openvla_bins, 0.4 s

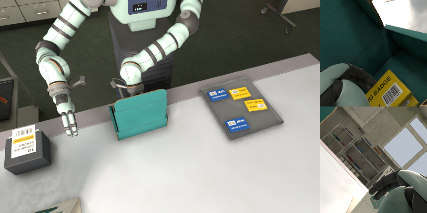R -272 70 672, 15 91 39, 31 33 -89, 43, tips 13 12 104, 18 67 105, 3 68 105. L -92 43 880, -3 59 81, -35 -76 54, 52, tips 13 -7 105, 18 -71 105, 4 -71 105. Base. Camera 1541, 3 -59 -81

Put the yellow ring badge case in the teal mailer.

128 128 128 128 128 128 137 128 128 128 128 128 128 128 128 128 128 128 129 128 128 128 202 127 140 128 128 118 128 128 120 128 128 128 128
